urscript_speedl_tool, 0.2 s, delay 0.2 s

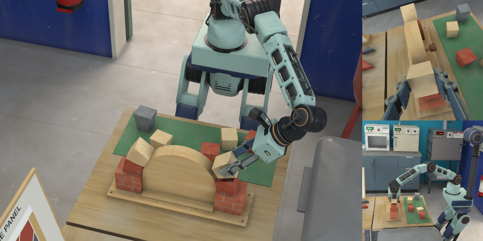R 150 1199 1135, -62 76 18, 27 0 96, 49. Base. Camera 1372, 1 68 74, 100 -1 0

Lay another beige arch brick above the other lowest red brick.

speedl(in_tool([-0.007, -0.002, 0.016, 0.00, 0.00, 0.00]), a=5)
rq_move(182)
set_base([0.000, 0.000, 0.00])
